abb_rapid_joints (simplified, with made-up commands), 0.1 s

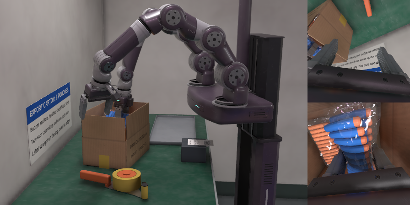R joints 1 29 27 103 -11 15 -141, 436 -207 158, 9 -5 -99, -49 -87 0, 60. L joints 0 33 18 79 -147 -44 92, 562 108 284, 18 -38 -91, 90 43 0, 94. Torso joints 764. Base. Camera 582 1532 658, -16 -96 -23, -99 17 0
T_ROB_R: MoveAbsJ [1.0,29.4,27.3,103.5,-11.2,14.9,-140.9], v10, fine, tool0;
T_ROB_R: g_MoveTo 60.3;
T_ROB_L: MoveAbsJ [0.4,32.7,17.9,79.4,-146.9,-44.2,92.3], v10, fine, tool0;
T_ROB_L: g_MoveTo 94.0;
Set_torso [764.1];
Set_base [0.0,0.0,0.0];

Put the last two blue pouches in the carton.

T_ROB_R: MoveAbsJ [1.0,35.8,32.3,97.9,-18.7,8.9,-133.2], v300, fine, tool0;
T_ROB_R: g_MoveTo 60.0;
T_ROB_L: MoveAbsJ [0.4,32.7,17.9,79.4,-147.0,-44.2,92.3], v10, fine, tool0;
Set_base [0.0,-0.1,0.0];
